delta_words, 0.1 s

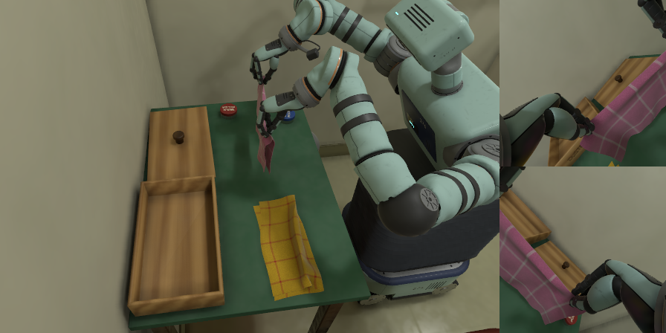R 30 524 773, -15 99 -1, -99 -15 -6, 0, tips 13 28 105, 19 39 105, 3 41 106. L 44 523 576, -16 99 -1, 99 16 6, 0, tips 11 -37 104, 19 -36 103, 1 -44 107. Base. Camera 723, 0 75 66, 100 0 0

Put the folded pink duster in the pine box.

R away 2 tipaway 0t502519493i497489495m501494496 L up 1 away 2t503484493i497506497m502509495 B502505503
